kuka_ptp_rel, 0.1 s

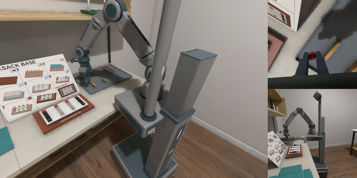R joints -36 37 -2 105 2 38 -18, 474 289 91, 0 1 -100, 77 -64 0, 16. Torso joints 552. Base. Camera -375 513 593, 64 -53 -56, -59 -80 8

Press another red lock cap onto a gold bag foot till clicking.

PTP_REL {A1 -3.30, A2 -0.38, A3 -0.31, A4 0.34, A5 0.58, A6 0.02, A7 4.71}
GRIP(0.0)
